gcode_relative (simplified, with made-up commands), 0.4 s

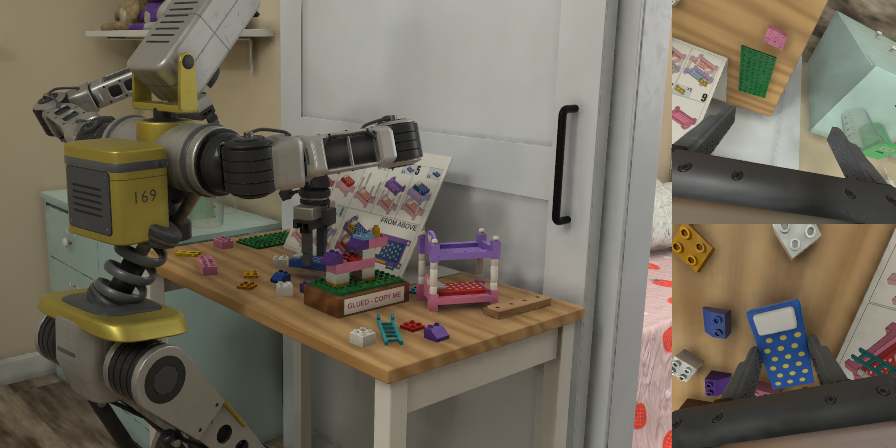R 399 -31 43, 0 0 -100, 96 28 0, 54. L 418 360 264, 44 0 -90, 0 100 0, 110. Base. Camera -848 -1238 498, 72 66 -21, 68 -74 1

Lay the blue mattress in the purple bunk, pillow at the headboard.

T1 G91 G1 X4.6 Y-25.1 Z83.1 A0.1 B-0.2 C6.9 S43.8
